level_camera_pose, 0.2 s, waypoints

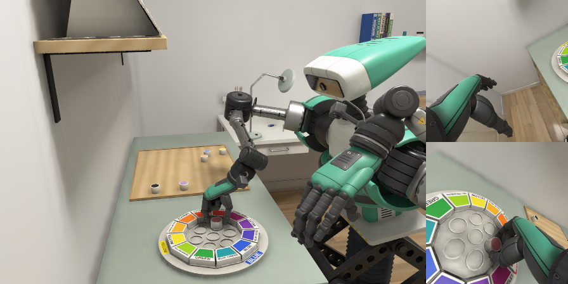R -2 533 870, 0 100 0, -98 0 21, 19, tips 14 24 125, 14 70 126, 6 45 62, -10 43 56, -22 42 51. L 185 315 496, 0 100 0, 91 0 42, 96, tips 15 12 123, 21 -106 124, 4 -106 125, -13 -107 122, -28 -104 102. Base. Camera 570, -1 32 95, 100 2 0
R500633468500600500402500521019t500500500i500500500m500500500r500500500l500500500 L546579374500600500591500542096t500500500i500500500m500500500r500500500l500500500 B500500500

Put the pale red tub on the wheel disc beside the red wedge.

R499632468500600500402500521021t500498500i500502500m500499501
